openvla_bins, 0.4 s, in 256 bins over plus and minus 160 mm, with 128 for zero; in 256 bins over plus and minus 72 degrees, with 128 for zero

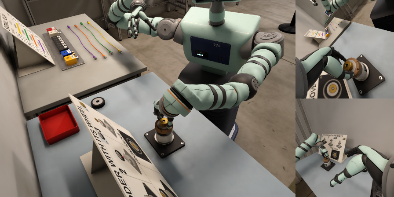R -10 -261 836, 53 85 -7, -73 41 -55, 81, tips 13 -10 103, 18 89 104, 3 90 105. L 52 74 702, 6 75 66, 54 53 -66, 26, tips 13 -13 104, 13 -66 105, 5 -37 62. Base. Camera 619, -6 -75 -65

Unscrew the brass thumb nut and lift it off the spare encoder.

128 128 128 128 128 128 255 128 128 128 128 128 128 128 128 128 129 127 128 128 128 128 81 128 128 128 128 128 128 128 128 128 128 128 128
